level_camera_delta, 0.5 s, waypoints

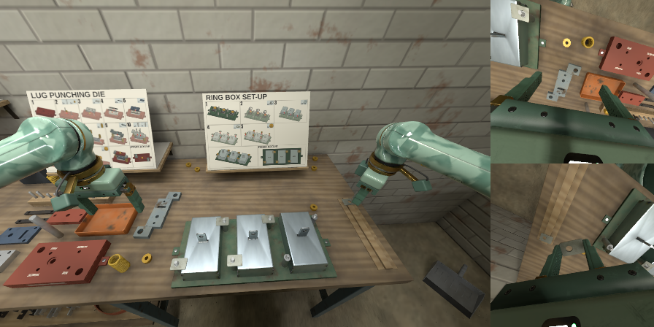R 355 416 326, 0 100 1, -72 1 -69, 41. L -337 373 253, -1 100 -1, -100 -1 -6, 110. Base. Camera 571, 0 65 76, 100 0 0

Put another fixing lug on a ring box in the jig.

R416509449499398500461 L500500500 B500500500
